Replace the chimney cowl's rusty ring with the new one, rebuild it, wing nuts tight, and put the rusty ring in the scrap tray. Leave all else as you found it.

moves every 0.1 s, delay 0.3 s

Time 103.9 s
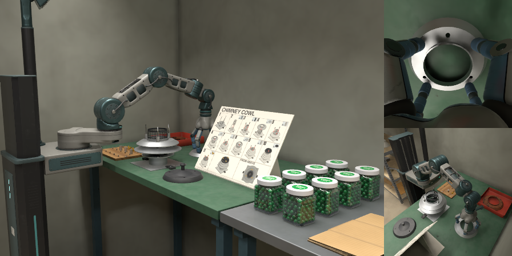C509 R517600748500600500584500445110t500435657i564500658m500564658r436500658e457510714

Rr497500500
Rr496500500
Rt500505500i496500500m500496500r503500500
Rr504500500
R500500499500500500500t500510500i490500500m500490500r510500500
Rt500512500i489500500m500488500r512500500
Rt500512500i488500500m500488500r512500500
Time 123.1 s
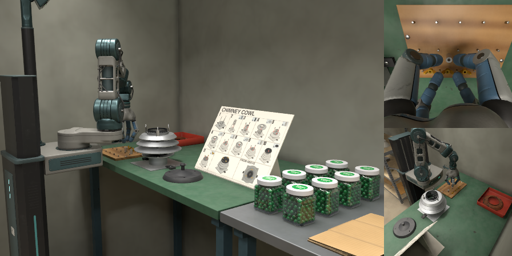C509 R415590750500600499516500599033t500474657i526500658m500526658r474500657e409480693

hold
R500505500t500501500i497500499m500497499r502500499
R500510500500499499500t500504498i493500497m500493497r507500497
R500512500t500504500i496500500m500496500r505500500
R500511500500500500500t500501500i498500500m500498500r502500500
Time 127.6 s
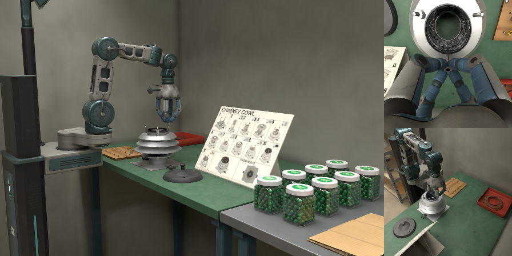C509 R472558706500600500515500599010t500485657i515500657m500515657r485500657e411480671

hold
R500503500
R500506500
R500508500
R500508500
R500508500
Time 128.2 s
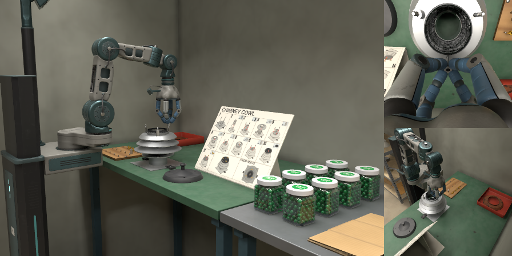C509 R472559706500600500515500599010t500485657i515500657m500515657r485500657e411480672

R500507500
R500506500
R500504500t500504498i494500497m500494497r507500497
R500501500t500501499i498500499m500498499r502500499
R500499500t500499500i501500500m500501500r499500500
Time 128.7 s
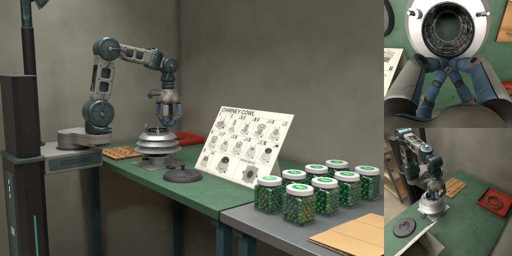C509 R472563706500600500515500599010t500485657i515500657m500515657r485500657e412480672

Rt500497500i503500500m500503500r497500500
Rt500497500i503500500m500503500r497500500
hold
Rt500498500i502500500m500502500r498500500
R500498500
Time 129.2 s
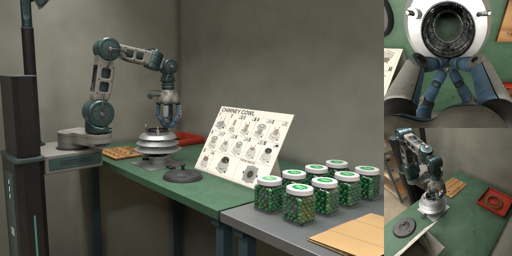C509 R472564706500600500515500599015t500483657i517500657m500517657r483500657e412480672

R500488500r499500500
R498477501t500494500i506500500m500506500r494500500
R489470507500498500500t500493500i507500500m500507500r493500500
R479469514500497500500
R467480522500494500500
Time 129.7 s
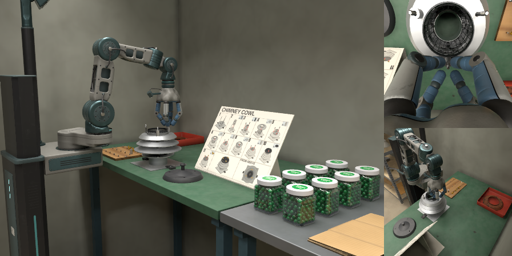C509 R472560706500600500515500599020t500480657i520500657m500520657r481500657e411480672

R459494527500492500500
R455503529500490501500
R455508529500488501500
R457516528500487501500
R459524526500487501500
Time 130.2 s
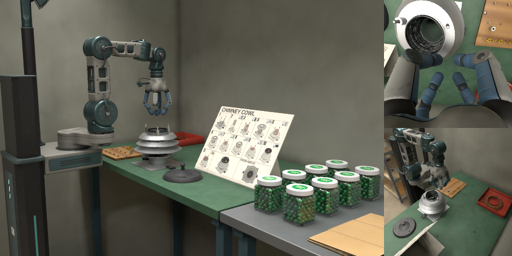C509 R459550715501600500507500600033t500474657i526500657m500526657r474500657e403479669

R463532524500487501500
R466538522500487501500
R470542519500488501500
R473545517501489501500
R479548514501490501500
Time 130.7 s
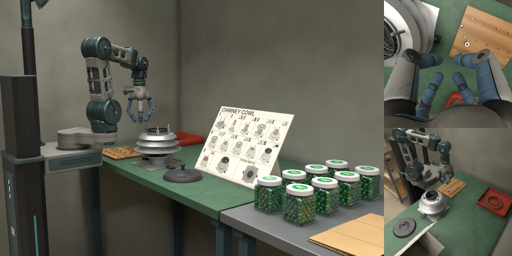C509 R436562730501600500482501598034t500473657i526500657m500526657r474500657e402480668

R484548510501492500500
R490541505501495500500
R495531502
R499518500
hold
